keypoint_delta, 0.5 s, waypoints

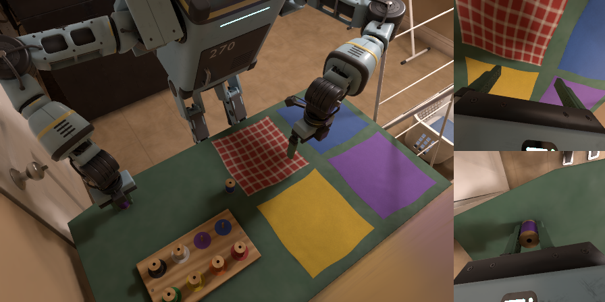R -315 833 396, 0 100 0, 81 -1 59, 30. L 240 723 537, 0 100 0, 82 0 57, 110. Base. Camera 1645, 0 81 58, 100 0 0

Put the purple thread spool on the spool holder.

R515438492504500502497500497 L500500500501499500501499500 B500500500
